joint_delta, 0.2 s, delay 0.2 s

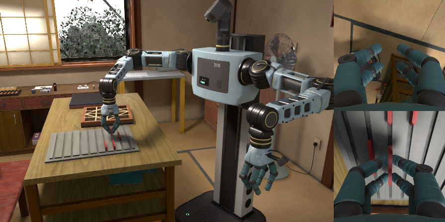R joints 96 55 -110 94 92 -74 61, 500 -288 55, 0 0 -100, 92 -40 0, 0, tips 19 -6 130, 19 9 131, -19 9 131, -19 -7 130. L joints 53 85 -58 97 -97 86 4, 425 483 89, 0 5 -100, 99 -14 0, 24, tips 19 20 131, 19 -20 131, -19 -20 130, -19 21 131. Torso joints 621. Base. Camera 1133 915 587, -60 -74 -31, -77 63 0

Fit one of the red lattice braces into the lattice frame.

R545664502587487459528501t500528481i500459464m500459463r500539465 L499500499500499499500501t500500500i500499500m500500500r500500500 T501 B500500500
